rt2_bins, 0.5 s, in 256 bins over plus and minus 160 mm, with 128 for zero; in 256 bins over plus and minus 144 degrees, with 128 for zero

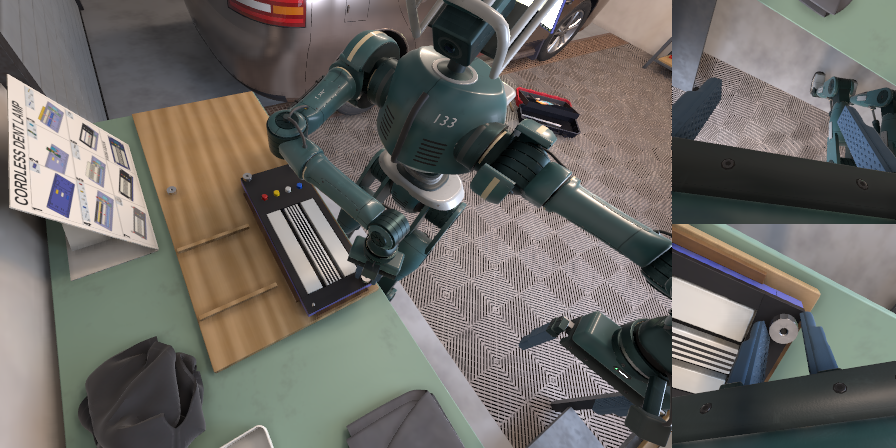R 356 136 886, 0 1 -100, -40 92 0, 31. L 352 479 1101, 0 0 -100, 0 -100 0, 110. Base. Camera 694 254 1564, -47 -33 -82, -71 69 12

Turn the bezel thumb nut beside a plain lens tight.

0 128 128 128 128 128 151 203 128 128 128 128 128 128 0 128 128 128
